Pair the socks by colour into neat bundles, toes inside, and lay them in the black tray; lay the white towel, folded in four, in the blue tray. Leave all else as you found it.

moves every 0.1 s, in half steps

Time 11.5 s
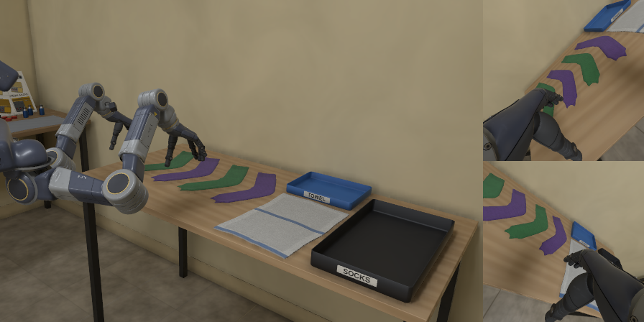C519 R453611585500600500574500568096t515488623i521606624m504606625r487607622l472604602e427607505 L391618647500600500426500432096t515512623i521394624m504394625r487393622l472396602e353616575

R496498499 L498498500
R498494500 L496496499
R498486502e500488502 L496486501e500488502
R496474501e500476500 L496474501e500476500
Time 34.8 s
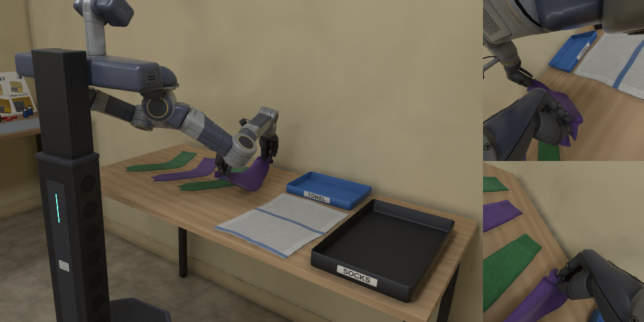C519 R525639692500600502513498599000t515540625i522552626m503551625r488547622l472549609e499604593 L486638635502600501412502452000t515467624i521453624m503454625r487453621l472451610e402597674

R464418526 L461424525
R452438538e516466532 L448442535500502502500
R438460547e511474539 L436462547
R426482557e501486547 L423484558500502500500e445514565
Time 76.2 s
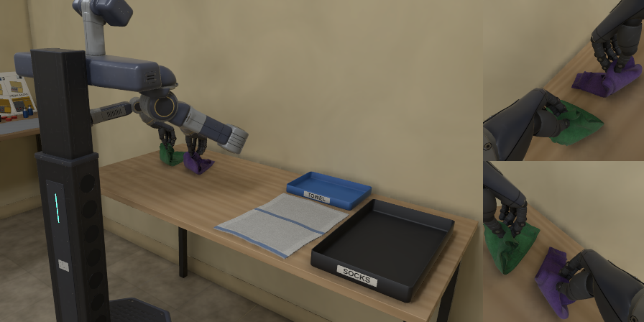C519 R448644709494599509547495588002t514538625i522554627m504557625r487549622l473551609e493602623 L417645735510599494418505443002t514457624i521439626m504439625r487445621l473443610e318613698

R524482566500478500500 L536484564500474498500
R524496566500478500500 L536496564502474498500e547478530
R522512565502478500500 L534512564502474500500
R521522561502480500500 L533522559502476500500
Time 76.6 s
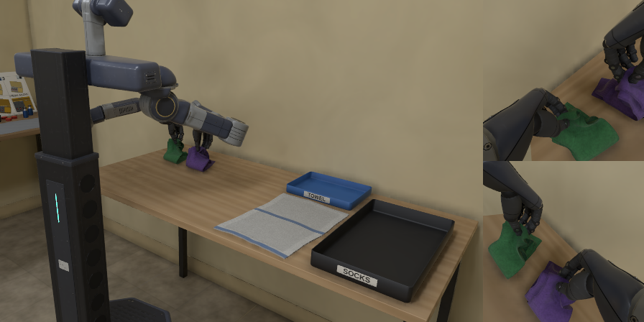C519 R453643724492599508531495595002t515538625i522554627m504557625r487549622l473551609e493597628 L425644750511599496430505428002t514456624i521440626m504439625r487445621l473443610e328609705

R519532550502486500500e487496524 L527530550500482500500
R515536540502490500500 L521532539500490498500
R509538528 L517534528502494498500
R504538519 L512534521
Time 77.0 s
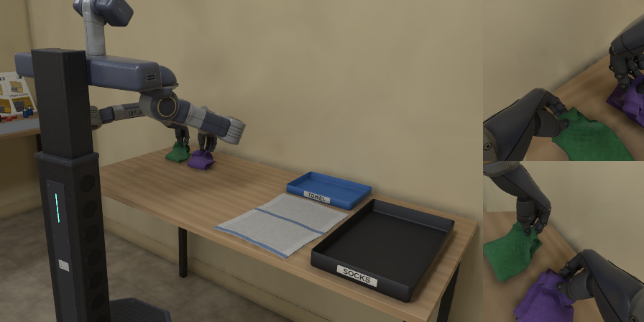C519 R457650734491599507523495597002t515538625i522554627m504557625r487549622l473551609e490598632 L430651759512599497437505422002t513456624i521439626m504439625r487445621l473443610e336608706

R504530513 L508526514
R503520507t502521492i498488495 L504518509t503484494r501500500
R501508504t501510496i498497498m500502500r499508501l498507502 L503508505t503495498i500502499m500498500r500493501l499494501
R500502502t500490499i499514500m500513500r499520501l497517502 L502502502t502516501i500489500m500488501r500484501l497484501
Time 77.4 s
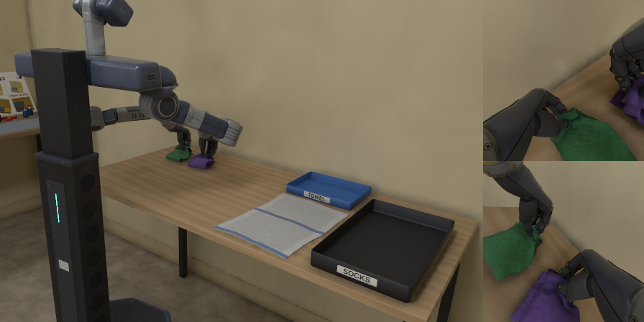C519 R457655736491599508524495597002t515538625i522555626m504557625r487550622l472552610e488600634 L432655762512599497438505422003t514456624i521439626m504438625r488444622l473442610e339609706

R502498502t500476499i499524499m500518500r500530500l500530500 L502498502t502526501i500482500m500483500r500480500l498478500
R502498502t501472500i500522499m500521500r500522499 L502498502t501530500i500480500m500484500r500480499l500484500
R502498502t501475499i500516499r501511499l502515498 L502498502t500522500i500488500r500487499l501489499
R502500502t501483498r501506499l501506499 Lt499515499l502494499
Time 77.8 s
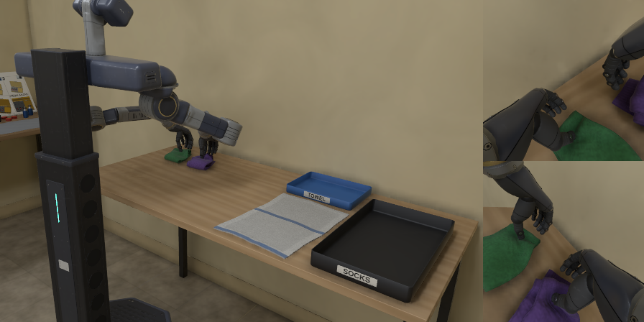C519 R458655737491599508524495597051t515513624i521579626m504579625r487578622l472581610e487599634 L432655763512599498438505422050t516484625i521419626m504420625r487421622l471420610e340608706

Rt500489498 Lt499506500
Lt500501500
Rt499499500l500501500 Lt500498500
Rt499502501r500501500 Lt500498500
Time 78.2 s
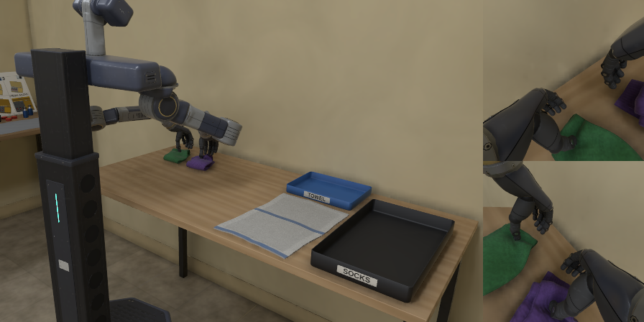C519 R458655737491599508524495597063t515503622i521582625m504581625r488581621l472584609e487599635 L432655763512599498438506422055t515489625i521419626m504419625r487419621l472416609e340608706

Rt500504501
Rt500505501 Lt500499500
Rt500505501
Rt500505501
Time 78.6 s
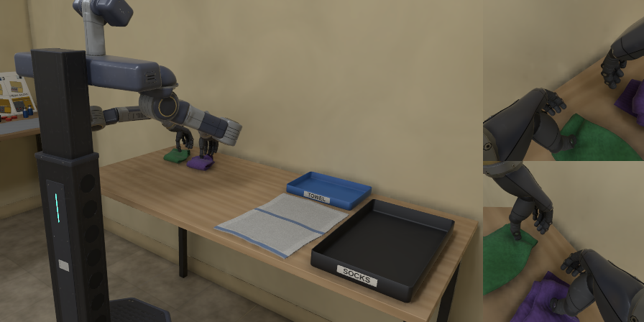C519 R458655737491599508524495597058t515509624i521582625m504581625r488582621l472584609e487599635 L432655763512599498438505422054t515488624i521419626m504419625r487419621l472416609e340608706

hold
Rt500503500
hold
Rt500502500
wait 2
Rt499500500
R498496498 L500498500
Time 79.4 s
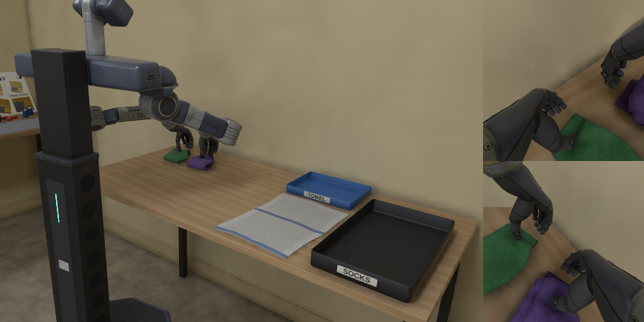C519 R458655737491599508524495597053t515513624i521582625m504581625r488582621l472584609e487599635 L432655763512599498438505422054t515488624i521419626m504419625r487419621l472416609e340608706

R498490498 L500490500
R500480500 L500478500
R500468500496500501500t500499500 L500468500497502504500
R500462500489498502500e502468521 L498464500493502507500e513468519
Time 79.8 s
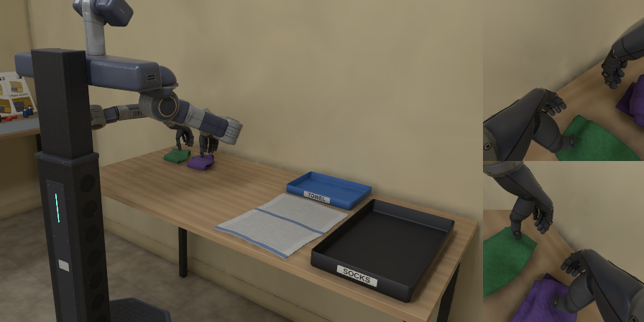C519 R458651737491599507524496597053t514513624i521582625m504581625r488582621l472584609e488598635 L432652763511599497437504422054t515488624i521419626m504419625r487419621l472416609e341606707

R500466500483498503500e496462530 L496466501486502511500
R500472500476498506500e487464536 L493472503481502515500
R498480500472498507500 L493480503479502516500
R496488497474496507500 L492486500478502518500
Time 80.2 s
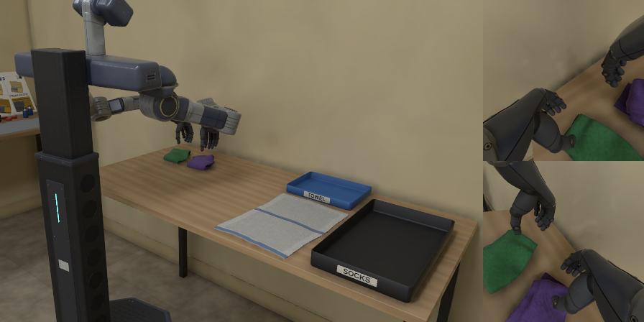C519 R458646737487599490522513597054t514513624i521582625m504581625r488582621l472584609e486590642 L431646764500599484436488424054t515488624i521419626m504419625r487418621l472416609e346598712

R496492497481498504500 L494492497483502513500
R499494496487498504500 L496494497490502508500
L496496497
R500498498498500500500
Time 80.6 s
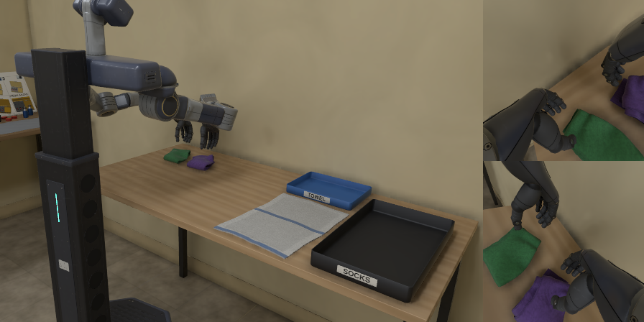C519 R458645737485597479520524595054t514513624i521582625m504581625r488582621l472584609e483588646 L430645764493597475437476426054t515488624i521419626m504419625r487418621l472416609e352593713

L498498498500500500500
hold
hold
hold
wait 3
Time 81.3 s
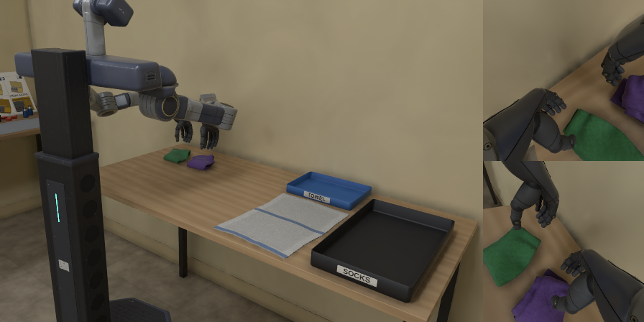C519 R458645737485597479520524595054t514513624i521582625m504581625r488582621l472584609e482588646 L430645764493597475437476426054t515488624i521419626m504419625r487418621l472416609e352593713

R501506496 L499506496
R501516494 L497514493
R502528492 L496528489
R504538491 L494540487
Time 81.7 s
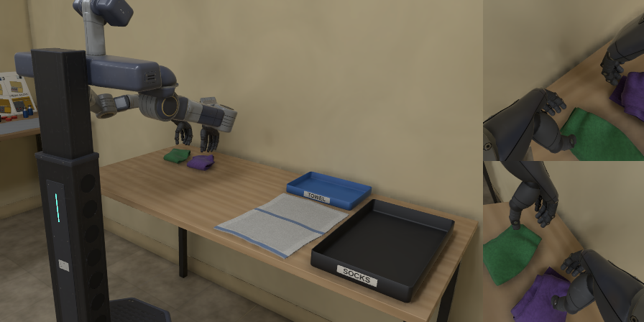C519 R458649736485597479520524595054t514513624i521582625m504581625r488582621l472584609e482590646 L429649762493597475437476426054t515488624i521419626m504419625r487418621l472416609e351595712

R504546491 L494546487
R504546491e494518497 L494544489
R502538492e496510499 L496538489
R503528494e494512501 L497528493
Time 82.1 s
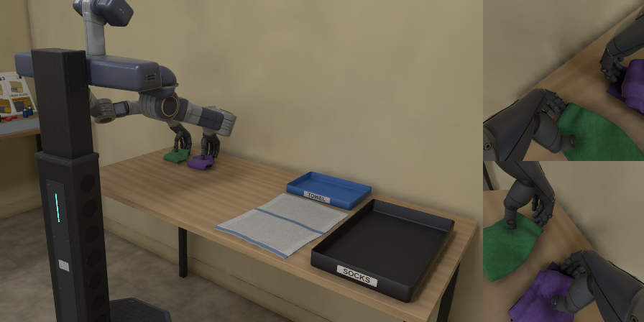C519 R459658735485597479520524595054t515513624i521582625m504581625r488582621l472584609e482593644 L429659760493596475437476426054t515488624i521419626m504419625r487418621l472416609e350600710

R501518496 L499516496
R499510496t501504500i500496500m500496500r500496500l500497500 L498510498t500496500i500504500m500504500r500504500l500503500
R499510496t501505500i500495500m500496501r500495500l500496500 L497508495t500495500i500505500m500505500r500505500l500504500
R499510496496500501500i500495500m500496501r500495500 L497508495497500504500i500505500m500505500r500505500
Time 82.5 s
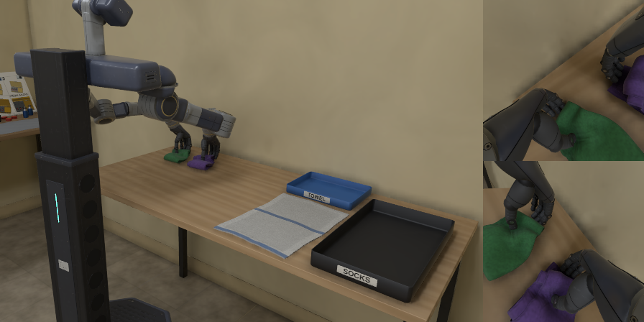C519 R459660735485597480520523595047t515515624i521578625m504576624r488578622l472581610e481595644 L429660760493597475437477426047t515485624i521423625m504423625r487422621l473420609e350601709

R499508494t500505500i500495500m500496501r500495500l500496500 L497508495t500495500i500505500m500505500r500505500l500504500
R498508491494500501500i500495500m500496501r500495500l500496500 L495508493495500503500t500496500i500505500m500505500r500505500l500504500
R496508491494500501500t500504500i500495500m500496501r500495500l500496500 L496508491495500505500t500496500i500505500m500505500r500505500l500504500
R496508491493500503500t500505500i500495500m500496501r500495500l500496500 L496508491495502505500t500496500i500504500m500505500r500505500l500504500
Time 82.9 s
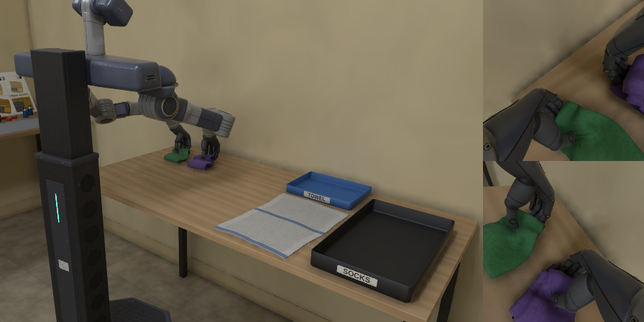C519 R459660734485596477520526595038t515518624i521571625m504570625r488572622l472576609e481595645 L428660760491596473437474427037t515481625i521430625m504429625r487428621l472424609e351601710

R496508491493498503500t500505500i500496500m500496501r500495500l500496500 L496508491495502505500t500495500i500504500m500505500r500505500l500504500
R496508491492498500500t500505500i500496500m500496501r500495500l500496500 L496506491495500505500t500495500i500504500m500505500r500505500l500504500
R496508491492500500500t500505500i500496500m500497501r500495500l500495500 L496506491495500505500t500495500m500505500r500505500l500504500
R496508491494500501500t500506500i500496501m500496501r500495500l501495500 L496506491495500503500t500494500i500503501m500505500r500505500l500505500
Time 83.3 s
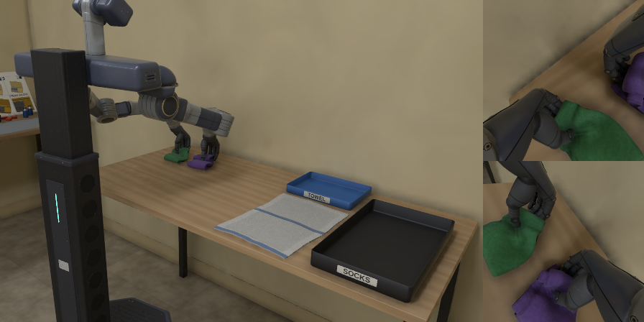C519 R458660733484595473519530593027t514522625i521565625m504563624r488566622l472571610e480594646 L428660759489595470437470428027t515477625i521435625m504435625r487434622l472429609e353600710

R496508491496500501500t501506500i500497501m500497501r500495500l501495500 L496506491495500503500t500494500i500502501m500505500r500505500l500505500
R496506489493500503500t501506500i500496500m500497501r500495500l500495500 L496506491495502505500t500494500i500503501m500505500r500505500l500505500
R496508489t501507500i500494500m500496501r500495500l500495500 L496506491495502505500t500493499i500504500m500505500r500505500l500506500
R496508491494498501500t500507500i500494500m500496501r500495500l500494500 L496508491495500503500t500493499i500504500m500505500r500505500l500506500
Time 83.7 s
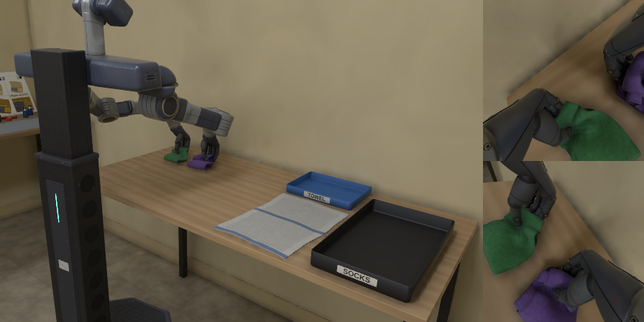C519 R458660732483594470519533592018t515526625i521560626m504558625r488560622l472564610e479594646 L427660758486594468438467429017t515473625i521440625m504440626r487440622l472436610e354599710

R496508491494498501500t500507499i500494500m500496500r500495500l500494500 L496508491495500503500t500493499i500504500m500505500r500505500l500506500
R496508491494500501500t500503499i500493499m500495500r500495500l500494500 L496508491495500503500t500498500i500504501m500506500r500505500l500506500
R496508491494500501500i500493499m500495500r500495500l500494500 L496508491495502503500i500504500m500506499r500505500l500506500
R496508491i500493499m500495500r500495500l500494500 L496508491495502505500i500505500m500507499r500505500l500506500
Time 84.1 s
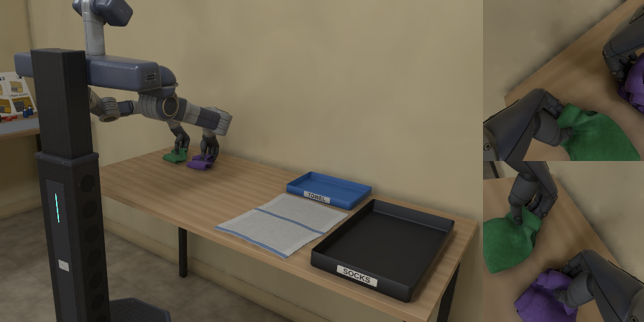C519 R457661731483592466518537591014t514524625i521555626m504553626r488554622l472557610e478594648 L427661757484592465438463431013t515474625i521445625m504445626r487446622l472443610e355599710

R496508491496500501500i500494499m500495500r500495500l500494500 L496508491495500505500i500506499m500507499r500506500l501506500
R498508489493500503500i500494499m500495500r500494500l500494500 L496506489495500503500i500505500r500506500l501506500
R498506491i500494499m500495500r500495500l500495499 L496506491i500505499m501506499l501505499
R496504491t501512498i499497499m500499499 L495504493498500502500t501492499m501503499
